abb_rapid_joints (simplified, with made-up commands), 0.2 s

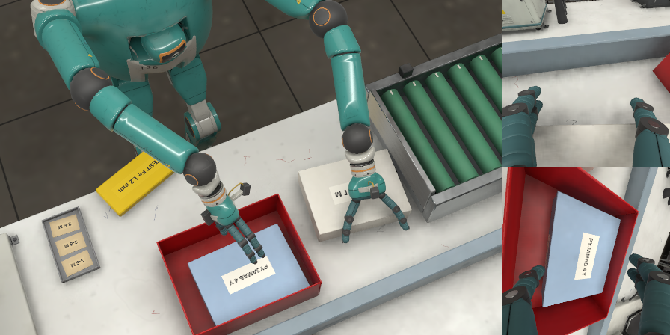R joints 129 28 -119 49 124 -48 22, 737 -24 143, 48 16 -86, 82 27 51, 123, tips 0 -71 145, 12 70 147, -12 70 146. L joints 107 54 -111 54 -80 18 -72, 809 304 57, 76 -10 -64, -18 -98 -6, 126, tips 0 75 146, 12 -74 147, -12 -74 147. Torso joints 437. Camera 1338 -212 1767, -42 16 -89, 39 92 -2
T_ROB_R: MoveAbsJ [129.1,28.2,-119.4,48.9,124.1,-47.6,21.7], v10, fine, tool0;
T_ROB_R: g_MoveTo 123.4;
T_ROB_R: Set_thumb [0.0,-70.7,145.2];
T_ROB_R: Set_index [11.5,69.9,146.6];
T_ROB_R: Set_middle [-11.5,69.6,146.2];
T_ROB_L: MoveAbsJ [106.9,53.7,-111.1,53.9,-79.8,18.1,-71.7], v10, fine, tool0;
T_ROB_L: g_MoveTo 126.1;
T_ROB_L: Set_thumb [0.0,75.4,145.6];
T_ROB_L: Set_index [11.5,-73.7,146.9];
T_ROB_L: Set_middle [-11.5,-73.7,146.8];
Set_torso [437.0];

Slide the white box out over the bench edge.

T_ROB_R: g_MoveTo 122.8;
T_ROB_R: Set_thumb [0.0,-70.7,145.1];
T_ROB_R: Set_index [11.5,70.5,146.4];
T_ROB_R: Set_middle [-11.5,69.5,146.3];
T_ROB_L: MoveAbsJ [106.3,53.4,-111.1,53.6,-79.9,17.7,-71.7], v40, fine, tool0;
T_ROB_L: Set_thumb [0.0,75.3,145.6];
T_ROB_L: Set_index [11.5,-73.6,147.0];
T_ROB_L: Set_middle [-11.5,-73.7,146.9];
